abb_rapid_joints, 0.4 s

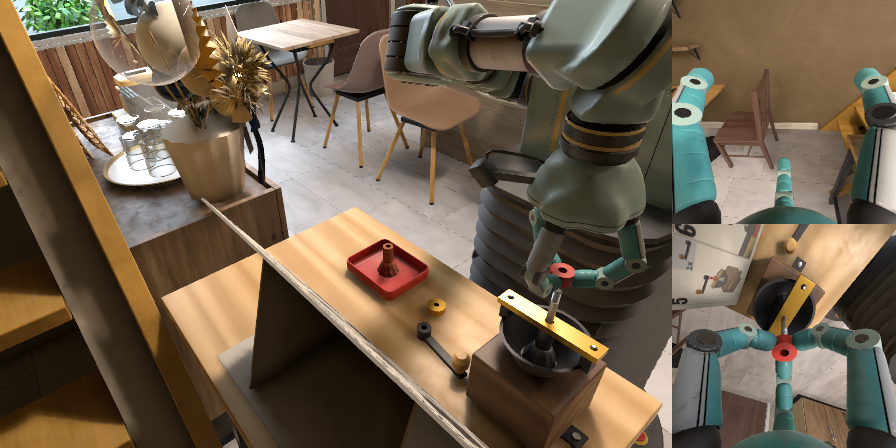R joints 110 -11 -82 71 -115 123 40, 428 154 209, 0 0 -100, -100 -3 0, 18, tips 0 -17 132, 15 8 132, -14 8 132. L joints -17 71 72 135 -141 83 -55, 400 508 381, 99 14 -7, 15 -89 43, 142, tips 0 82 147, 71 -41 147, -71 -41 147. Torso joints 244. Base. Camera 802 324 540, -43 -70 -57, -82 56 -7
T_ROB_R: MoveAbsJ [109.9,-10.8,-82.5,71.1,-115.2,123.0,40.1], vmax, fine, tool0;
T_ROB_R: g_MoveTo 17.9;
T_ROB_R: Set_thumb [0.0,-17.1,131.7];
T_ROB_R: Set_index [15.2,8.3,131.9];
T_ROB_R: Set_middle [-14.3,8.2,132.1];
T_ROB_L: MoveAbsJ [-17.1,71.3,71.6,134.9,-140.8,82.6,-54.9], vmax, fine, tool0;
T_ROB_L: g_MoveTo 142.1;
T_ROB_L: Set_thumb [0.0,82.0,146.6];
T_ROB_L: Set_index [71.1,-41.0,146.5];
T_ROB_L: Set_middle [-71.1,-41.0,146.5];
Set_torso [243.9];
Set_base [0.0,0.0,0.0];

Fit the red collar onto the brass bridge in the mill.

T_ROB_R: MoveAbsJ [109.2,-10.9,-82.6,71.6,-115.5,122.4,40.6], vmax, fine, tool0;
T_ROB_R: g_MoveTo 3.2;
T_ROB_R: Set_thumb [0.0,-10.6,128.4];
T_ROB_R: Set_index [5.8,2.9,125.6];
T_ROB_R: Set_middle [-4.3,2.8,126.0];
T_ROB_L: MoveAbsJ [-17.1,71.2,71.6,134.9,-140.8,82.5,-55.0], vmax, fine, tool0;
Set_base [0.0,0.1,0.0];
